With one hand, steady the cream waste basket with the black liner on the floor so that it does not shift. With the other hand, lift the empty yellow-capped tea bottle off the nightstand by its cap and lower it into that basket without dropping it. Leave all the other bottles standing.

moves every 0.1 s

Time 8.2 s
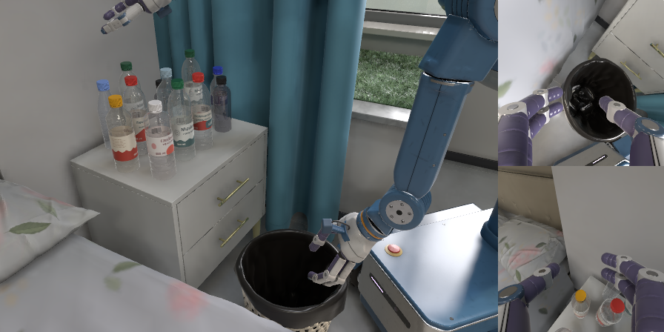C532 R422545474412547490487498599055t500463645i512535646m488535646e556497490 L535644391450583524500472596050t500534646i512467647m488467647e584516384

R498497501 L499501504497498497500
hold
R506498502500501501500
hold
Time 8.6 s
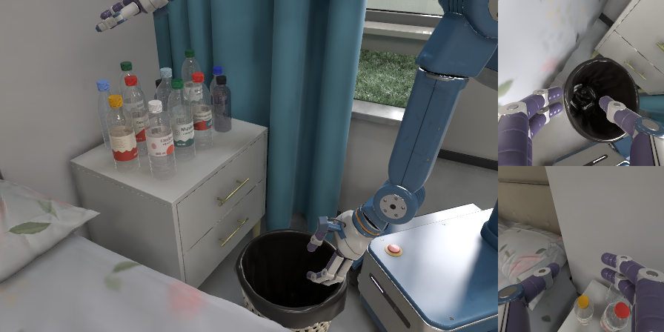C532 R421544474411545491490500599055t500463645i512535646m488535646e555499489 L535645392451584522499474597050t500534646i512467647m488467647e584515387

hold
hold
hold
L503499502
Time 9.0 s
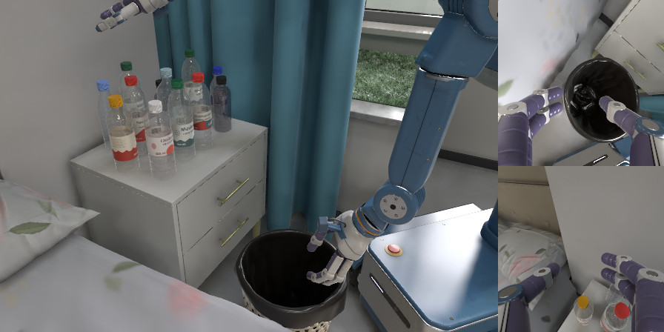C532 R421544474411545491490500599055t500463645i512535646m488535646e555499490 L535645392451584522499474597050t500534646i512467647m488467647e584515386

R507498502 L504499502
hold
hold
hold
